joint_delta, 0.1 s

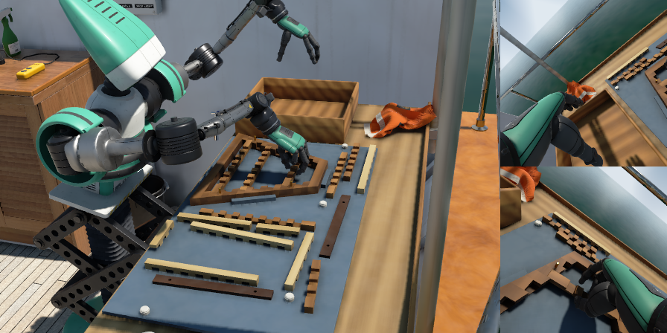R joints 114 3 -99 88 65 -74 90, 532 149 891, -2 9 -100, 100 4 -2, 6, tips 15 30 124, 21 69 125, 6 34 76, -12 69 122, -19 33 63. L joints 57 82 0 99 84 -98 9, 462 473 1101, 0 0 -100, -100 0 0, 96, tips 15 12 123, 21 -106 124, 4 -106 125, -12 -107 122, -28 -104 102. Torso joints 165. Base. Camera 918 -1235 1677, -31 82 -48, 95 32 -6

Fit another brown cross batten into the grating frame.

R522519510509524495482499t500500500i500500500m500500501r500500500l500500500 L493501504502500502501500 T501 B500500500
